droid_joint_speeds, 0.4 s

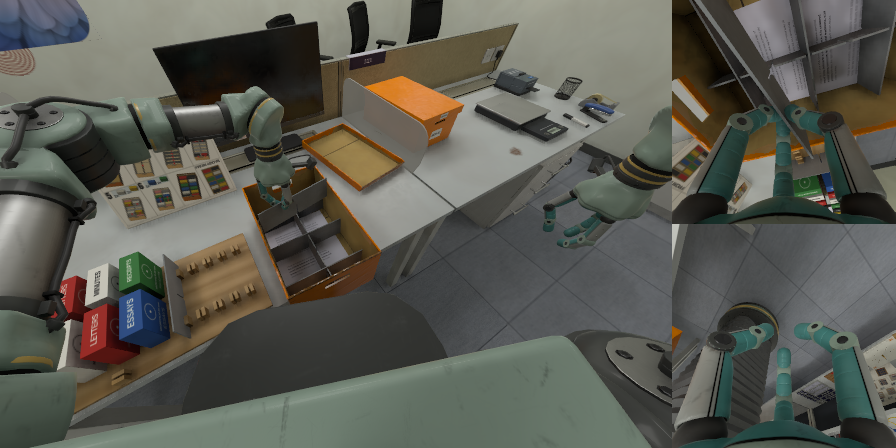R joints 56 101 -53 112 -119 112 -53, 291 -545 230, -2 1 -100, -86 -50 1, 28, tips 0 -22 147, 19 11 147, -19 11 147. L joints 97 16 -104 81 -108 97 -115, 539 56 174, -5 0 -100, -85 -53 4, 0, tips 0 9 147, 5 -5 146, -6 -4 146. Torso joints 347. Base. Head -10 52. Camera 99 -16 625, 60 -10 -79, -17 -98 0

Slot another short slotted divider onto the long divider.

[0.00, 0.00, 0.00, 0.00, 0.00, 0.00, 0.00, 0.80, 0.000, 0.000, 0.000, 0.000, 0.000, 0.000, 0.000, 0.000, 0.000, -0.16, -0.02, -0.04, -0.05, -0.07, -0.14, 0.05, 0.94, 0.000, 0.000, 0.000, 0.000, 0.000, 0.000, 0.000, 0.000, 0.000, 0.000, 0.000, 0.000, 0.000, 0.00, 0.00]
